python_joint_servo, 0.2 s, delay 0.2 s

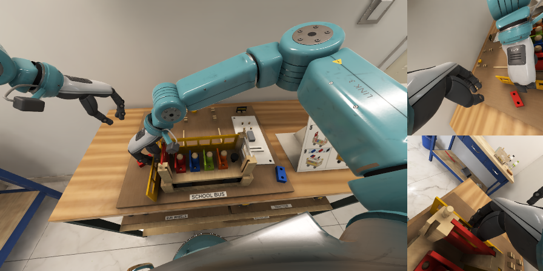R joints 109 13 -107 104 90 -41 13, 410 74 98, -2 -7 -100, 20 98 -7, 2, tips 15 37 124, 24 54 126, 7 54 125. L joints 113 51 -94 109 95 -57 10, 507 146 214, 1 0 -100, -65 76 -1, 14, tips 15 -32 125, 24 -62 126, 6 -61 125. Torso joints 282. Base. Head -16 50. Camera 152 -22 483, 62 -18 -77, -28 -96 0
right.servo_j([1.901, 0.235, -1.874, 1.811, 1.563, -0.713, 0.230])
right.gripper.move(0.002)
right.move_thumb(0.015, 0.037, 0.124)
right.move_index(0.024, 0.054, 0.126)
right.move_middle(0.007, 0.054, 0.125)
left.servo_j([1.976, 0.887, -1.644, 1.898, 1.660, -0.995, 0.169])
left.gripper.move(0.014)
left.move_thumb(0.015, -0.032, 0.125)
left.move_index(0.024, -0.062, 0.126)
left.move_middle(0.006, -0.061, 0.125)
torso.move(0.282)
base.move(0.000, 0.000, 0.000)
head.move(-0.286, 0.873)

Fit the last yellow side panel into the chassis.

right.servo_j([1.941, 0.249, -1.822, 1.816, 1.629, -0.766, 0.205])
right.gripper.move(0.000)
right.move_thumb(0.015, 0.041, 0.123)
right.move_index(0.023, 0.052, 0.125)
right.move_middle(0.006, 0.051, 0.124)
head.move(-0.283, 0.872)
